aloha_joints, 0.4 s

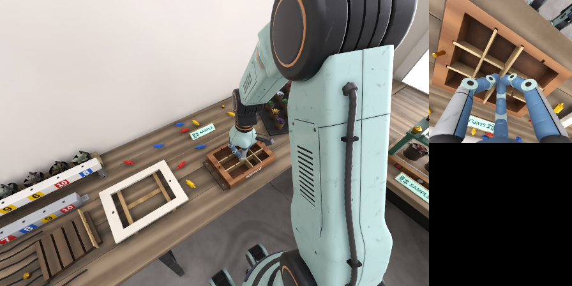R joints 19 20 120 4 33 -115, 364 -141 43, -2 -1 -100, -5 100 -1, 0, tips 0 -9 146, 6 5 145, -5 4 145. Torso joints 236. Base. Camera 39 170 657, 53 -33 -78, -52 -85 0
[0.338, 0.343, 2.091, 0.064, 0.567, -2.012, 0.00, 0.000, -0.009, 0.146, 0.006, 0.005, 0.145, -0.005, 0.004, 0.145, 0.236, 0.000, 0.000, 0.000]

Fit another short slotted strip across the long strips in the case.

[0.338, 0.348, 2.093, 0.065, 0.560, -2.012, 0.12, 0.000, 0.008, 0.136, -0.014, -0.008, 0.130, 0.015, -0.008, 0.130, 0.236, 0.000, 0.000, 0.000]
